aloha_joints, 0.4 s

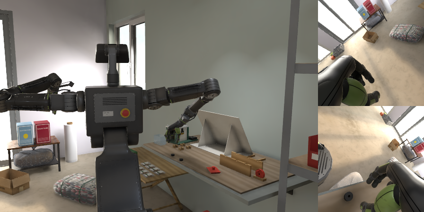R joints 58 116 -92 124 129 -39 -82, 224 -396 106, 2 0 -100, 50 86 1, 38, tips 15 20 125, 23 73 125, 6 73 125, -10 40 66, -22 39 60. L joints 86 88 -56 144 77 -97 71, 328 328 309, 0 1 -100, -94 -34 -1, 9, tips 15 -29 124, 15 -64 125, 7 -44 74, -10 -40 66, -22 -39 60. Torso joints 424. Base. Camera -1391 128 571, 96 -25 -14, -26 -97 0
[1.494, 1.542, -0.985, 2.511, 1.351, -1.691, 1.236, 0.10, 0.015, -0.029, 0.124, 0.015, -0.064, 0.125, 0.007, -0.044, 0.074, -0.010, -0.040, 0.066, -0.022, -0.039, 0.060, 1.013, 2.016, -1.612, 2.158, 2.258, -0.687, -1.436, 0.40, 0.015, 0.020, 0.125, 0.023, 0.073, 0.125, 0.006, 0.073, 0.125, -0.010, 0.040, 0.066, -0.022, 0.039, 0.060, 0.424, 0.000, 0.000, 0.000]

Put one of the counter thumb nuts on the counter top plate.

[1.495, 1.542, -0.985, 2.512, 1.351, -1.691, 1.237, 0.10, 0.015, -0.030, 0.124, 0.015, -0.064, 0.125, 0.007, -0.044, 0.074, -0.010, -0.040, 0.066, -0.022, -0.040, 0.059, 1.014, 2.030, -1.650, 2.174, 2.258, -0.686, -1.487, 0.40, 0.015, 0.020, 0.125, 0.023, 0.074, 0.125, 0.006, 0.074, 0.125, -0.010, 0.040, 0.066, -0.021, 0.038, 0.060, 0.424, 0.000, 0.000, 0.000]
